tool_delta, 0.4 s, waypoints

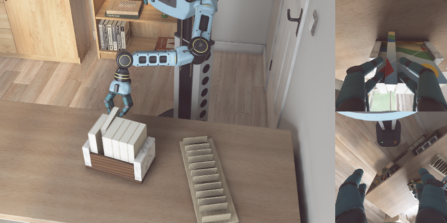R -118 793 1704, 0 100 0, 65 0 -76, 112, tips 19 -66 131, 19 66 131, -19 66 131, -19 -66 131. L -202 1111 1297, -15 91 -39, 94 1 -35, 32, tips 18 24 131, 19 -24 131, -19 -24 131, -19 24 131. Base. Camera 1299, 0 65 76, 100 0 0

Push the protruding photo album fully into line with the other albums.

R500500500500500500500 L547500501499498500475t500487500i500513500m500512500r500489500 B500500500
